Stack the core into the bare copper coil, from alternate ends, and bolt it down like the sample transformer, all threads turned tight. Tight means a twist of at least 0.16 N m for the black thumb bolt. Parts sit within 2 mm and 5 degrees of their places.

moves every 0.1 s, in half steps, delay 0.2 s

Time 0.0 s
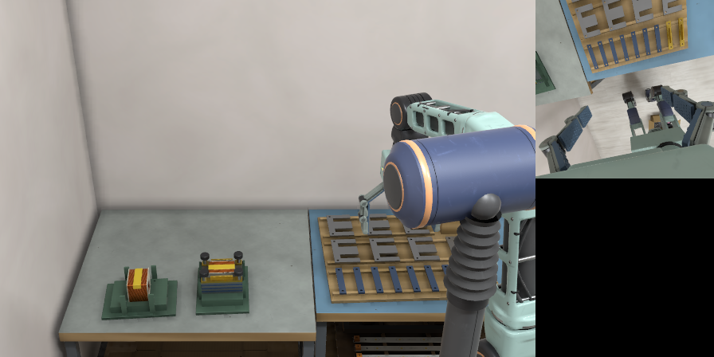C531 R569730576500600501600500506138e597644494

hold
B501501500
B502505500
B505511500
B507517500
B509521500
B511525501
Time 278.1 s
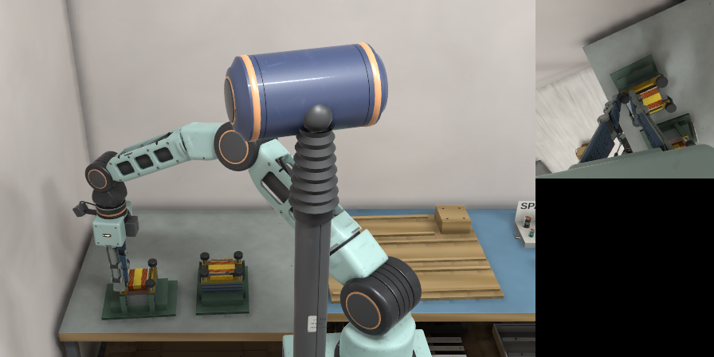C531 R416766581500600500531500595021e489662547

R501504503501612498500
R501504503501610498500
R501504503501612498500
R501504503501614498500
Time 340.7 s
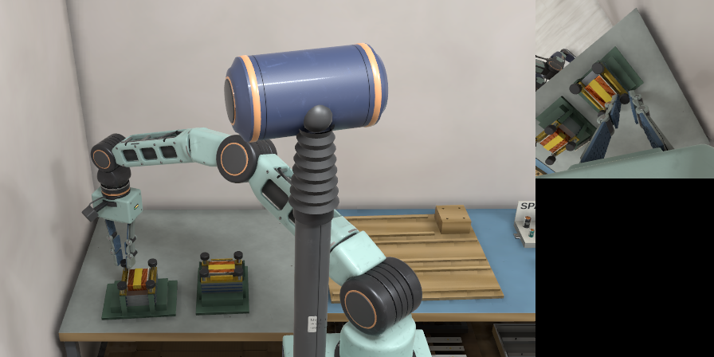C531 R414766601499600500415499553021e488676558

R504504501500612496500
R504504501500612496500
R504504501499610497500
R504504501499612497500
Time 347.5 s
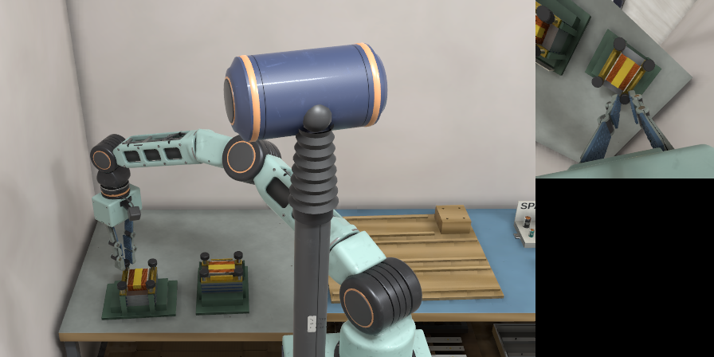C531 R414766601500600500435500424021e491680563

R502500501501610498500
R502500501501610498500
R502500501501608498500
R502500501501610498500
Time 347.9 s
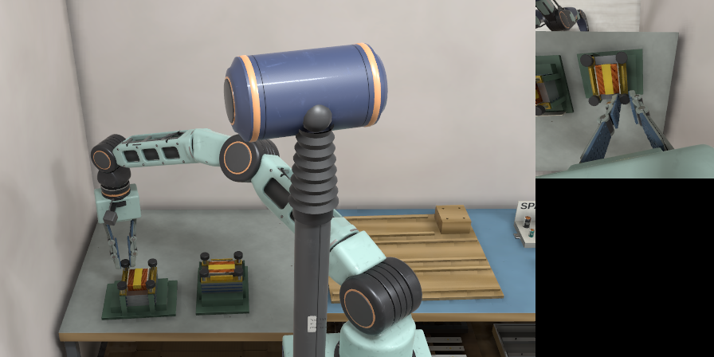C531 R414766601499600500400499494021e490678560

R502500501499612497500
R502500501499610497500
R504500501500610496500
R504500501500610496500
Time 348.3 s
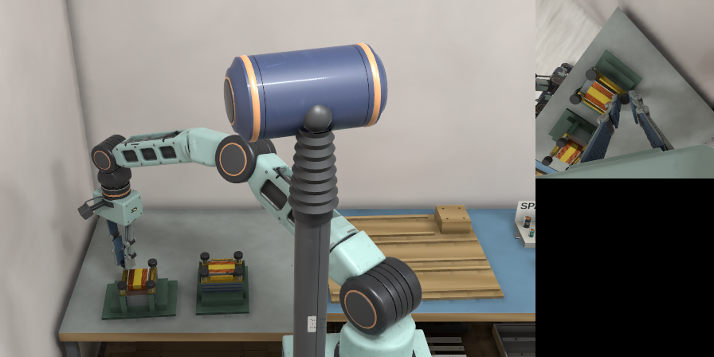C531 R414766601499600500428499570021e488676557

R504500501499610497500
R504500501501610498500
R504500501501610498500
R504500501499610497500
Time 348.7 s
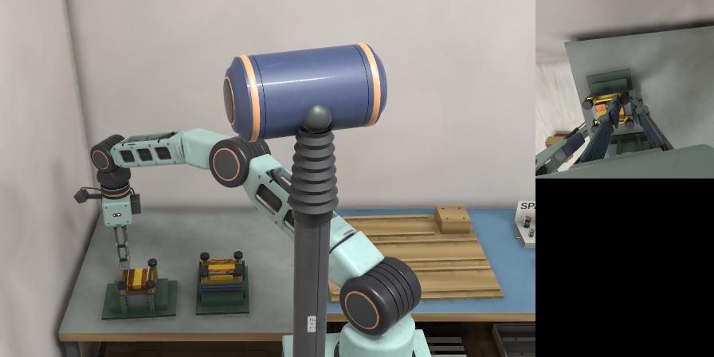C531 R414767601499600500504500600021e485675554

R504500501499610497500
R504500501499610497500
R504500500501610498500
R504500500501610498500
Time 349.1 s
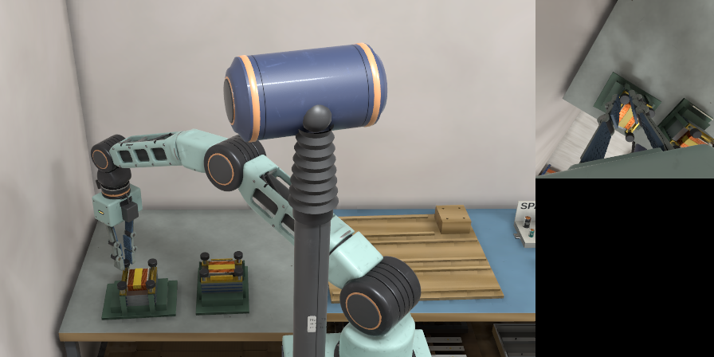C531 R414767601499600499577501564021e483675551

R502500501500610496500
R502500501499610497500
R502500501501610498500
R502500501501608498500
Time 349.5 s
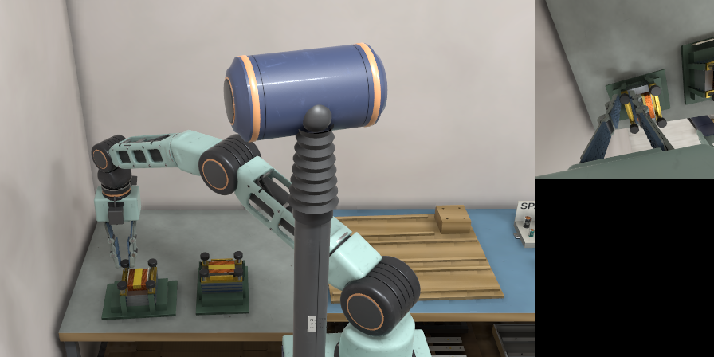C531 R414767601499600499599500485021e481675548

R502500501501608498500
R502500501501610498500
R502500501501610498500
R501500503499610497500
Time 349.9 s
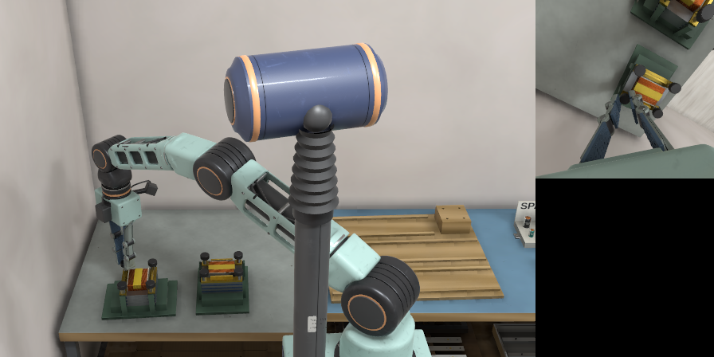C531 R414767601499600500555500417021e479675545

R501500503499610497500
R501500503501610498500
R501500503501602498500
R501498503501564498500
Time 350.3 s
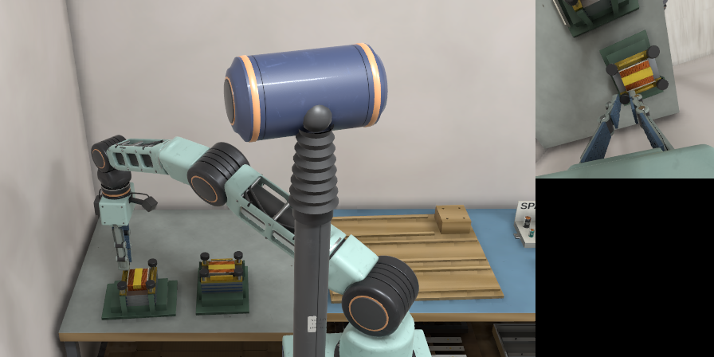C531 R414767601499600499476499403021e476677542

hold
hold
R501498503503500499500
hold
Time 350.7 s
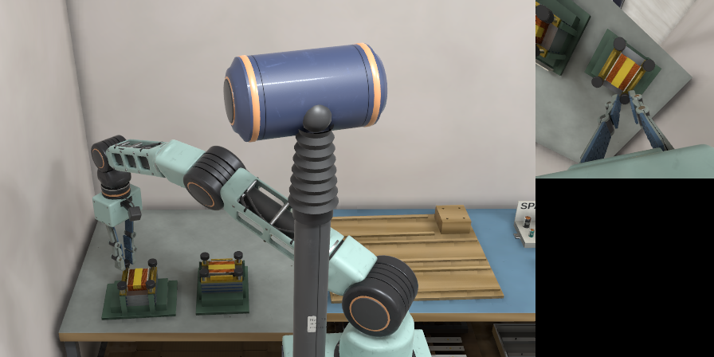C531 R414767601500600499440499420021e475677541

hold
R501498503500498500510
R501498503500498500508
hold
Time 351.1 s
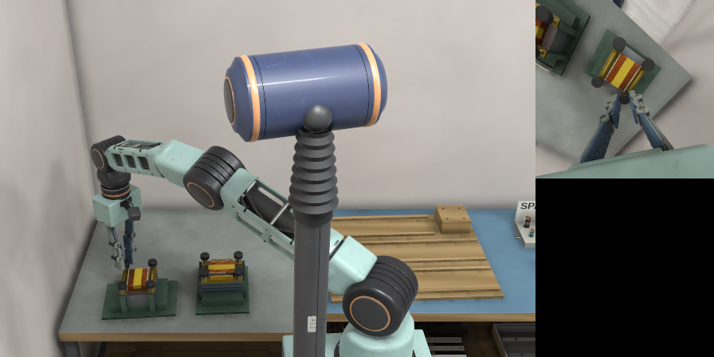C531 R414767601500600499440499420021e475677541

hold
hold
R500500500
R498502499500492500500
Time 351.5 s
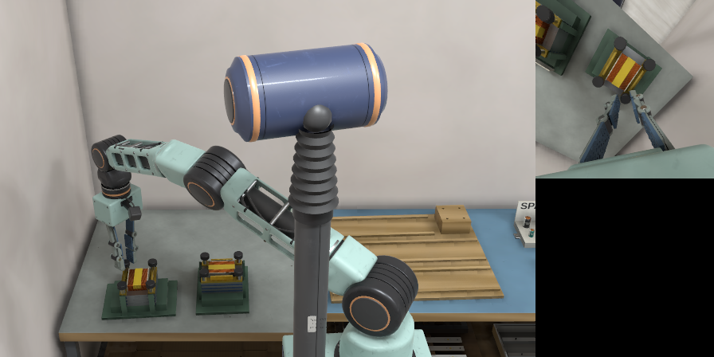C531 R415766602500600499440499420029e476677541

R498502499500454500500
R500500500500412500500
R500500500500394500500
R500500500500390500500
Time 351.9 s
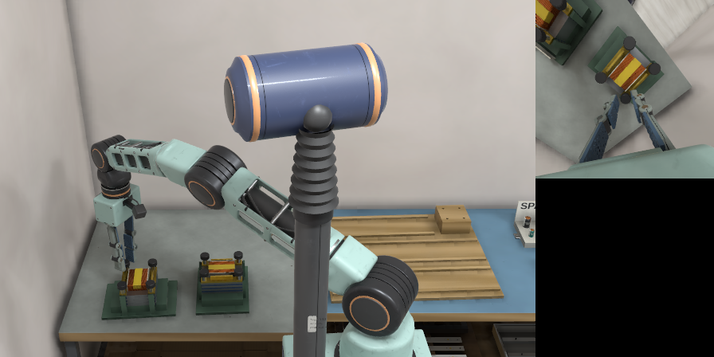C531 R414767601500600500470500404029e476677542

R501500498499390502500
R500500500499390502500
R500500500499390502500
R500500500500390500500
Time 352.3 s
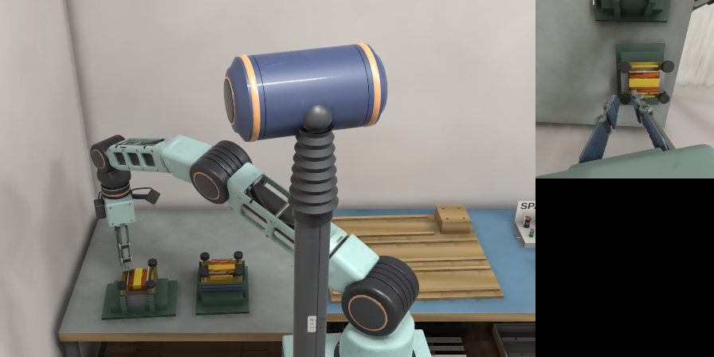C531 R415767601500600500551500414029e479676545

R500500500500390500500
R500500500499390502500
R500500500499390502500
R500498500500390500500
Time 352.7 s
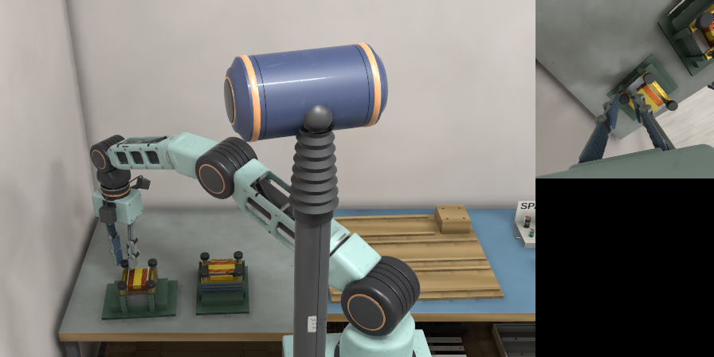C531 R414767601500600500598500481029e481675548

R501500498500390500500
R500502500500390500500
R500500500500392500500
R500500500500390500500
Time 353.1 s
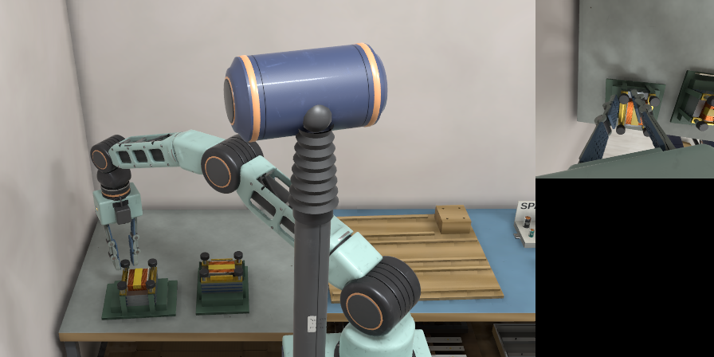C531 R414767601500600500580500561029e483675551

R500500500499390502500
R500500500499392502500
R501500498500390500500
R501500498500390500500
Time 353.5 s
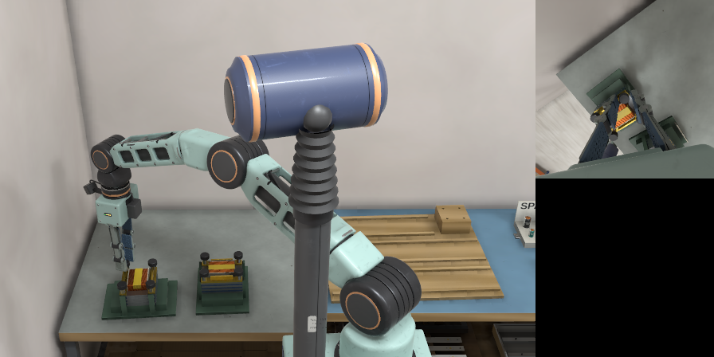C531 R414766601499600500509500600029e486675555

R500500500500390500500
R499500502500390500500
R498500499499390502500
R500502500499390502500
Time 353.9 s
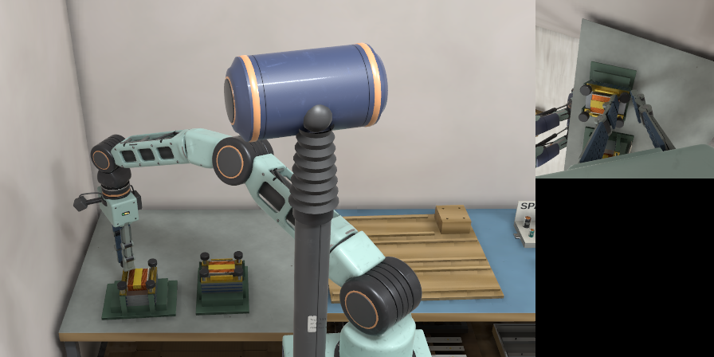C531 R415766601500600500432500573029e488677558

R502500501500390500500
R501500498500390500500
R498500499499390502500
R500500500499392502500
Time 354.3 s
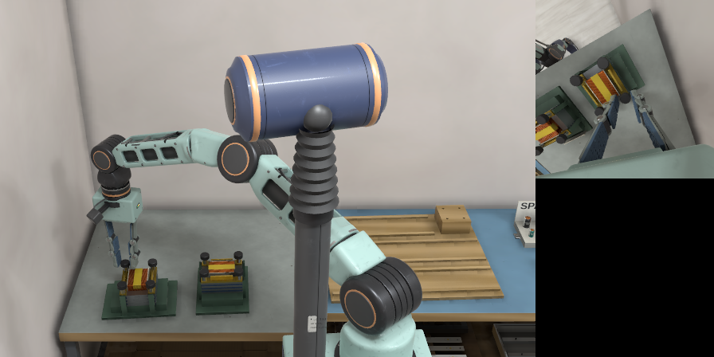C531 R415767601500600500400500498029e490678561

R500500500500390500500
R500500500500398500483
R498500499499438502500
R500500500499480502500
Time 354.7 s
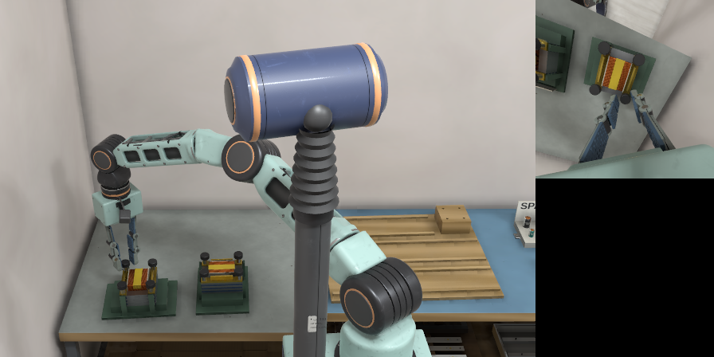C531 R415767601500600500433500426027e491680563

R500500500500496500500
R500500500500508500500
R500500500500548500500
R502500501501588498500
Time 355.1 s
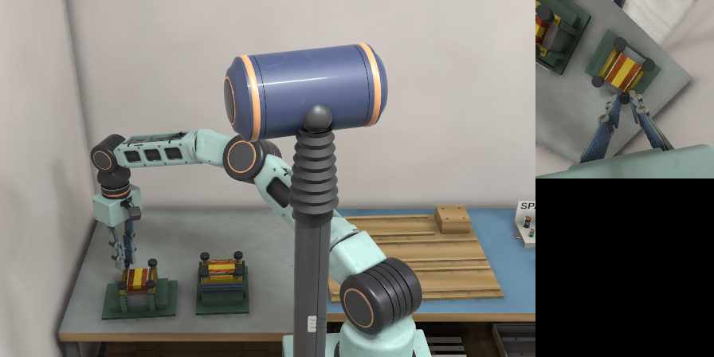C531 R414767601500600500439499421021e492680563

R502500501501606498500
R502502501501610498500
R502502501501610498500
R502502501501610498500
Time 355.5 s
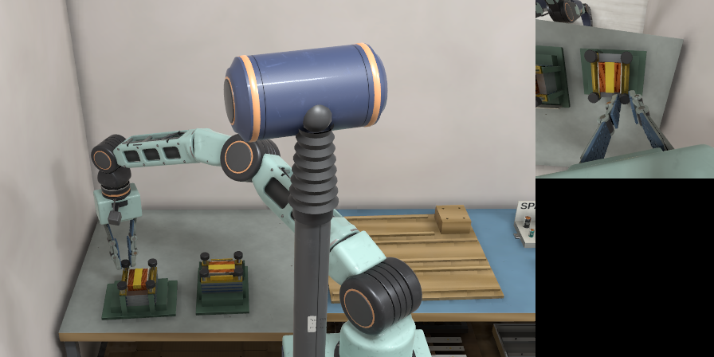C531 R414767601499600500401499483021e490678561

R502502501499610497500
R502502501499610497500
R502502501500610496500
R504502501500610496500
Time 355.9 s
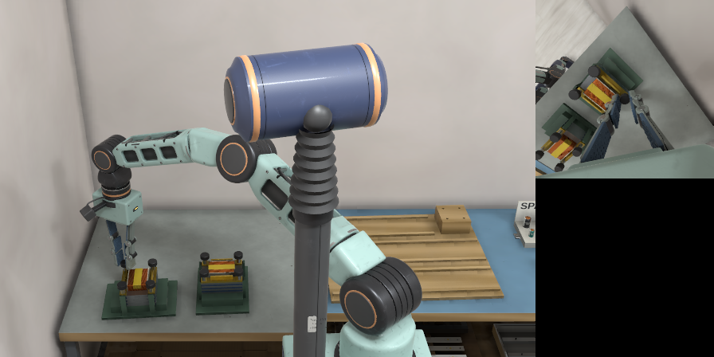C531 R414767601499600500422499562021e488676558

R504502501499610497500
R504502501501608498500
R504502501499610497500
R504502501499610497500
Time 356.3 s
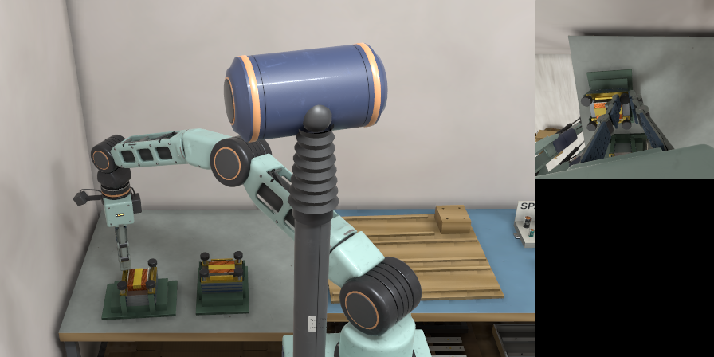C531 R414767601499600500494500600021e486675555

R504502501499612497500
R504502501499610497500
R504500501501610498500
R504500501501610498500
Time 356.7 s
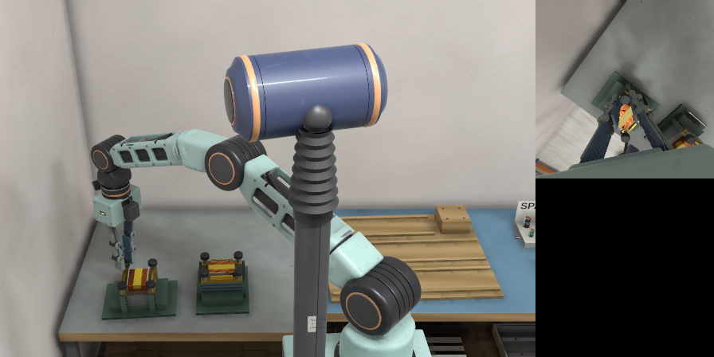C531 R414767601499600499570501571021e484675552

R504500501499610497500
R502500501499608497500
R502500501501610496500
R502500501501610496500
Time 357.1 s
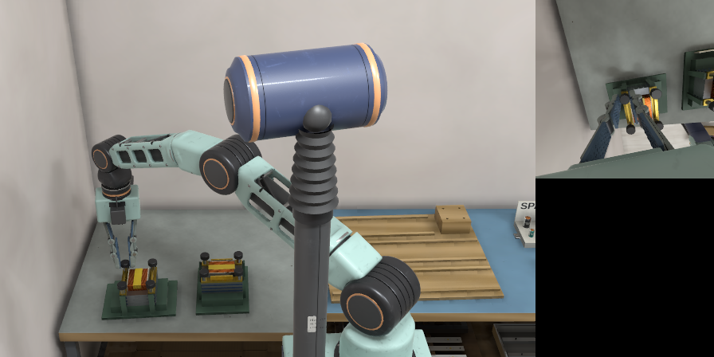C531 R414767601499600499600501496021e482675549

R502500501501610498500
R502500501501612498500
R502500501501612498500
R502500501501610498500
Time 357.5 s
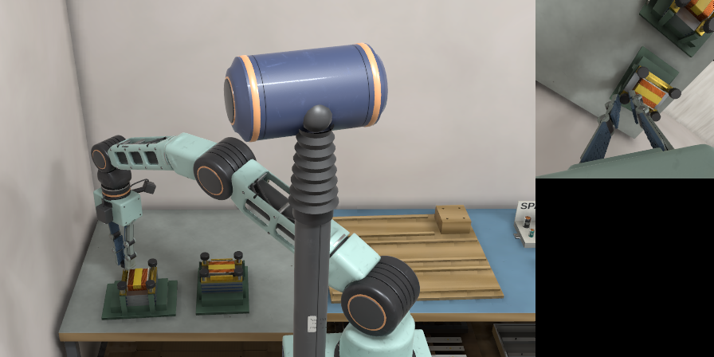C531 R414767601499600500564500423021e479675545

R501500503501610498500
R501500503499610497500
R501500503500610500500
R501500503500602500500
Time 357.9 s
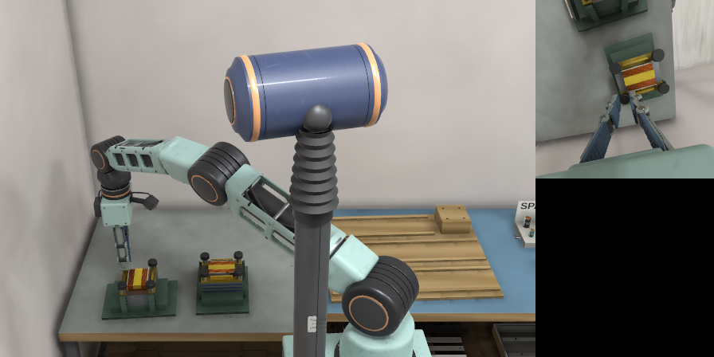C531 R414767601500600499486499401021e477677543

R501500503501564498500
hold
hold
hold
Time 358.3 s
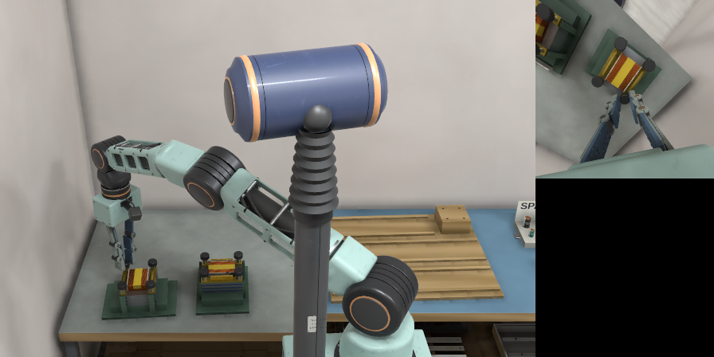C531 R414767601500600499440499420021e475677541

R500500500500500500500
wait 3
R500500500500500500500
hold
hold
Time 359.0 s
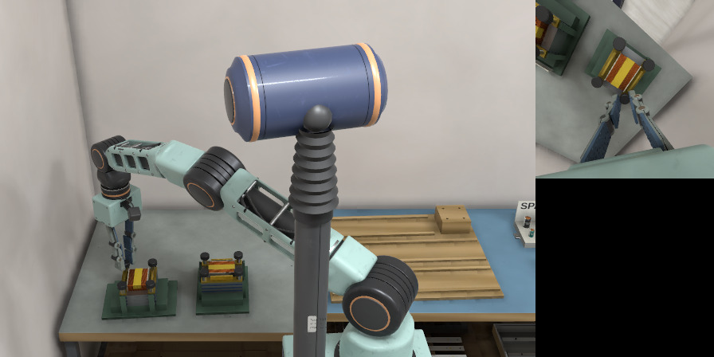C531 R414767601500600499440499420021e475677541

hold
R500500500500500500510
R500500500500500500508
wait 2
R500500500500488500500
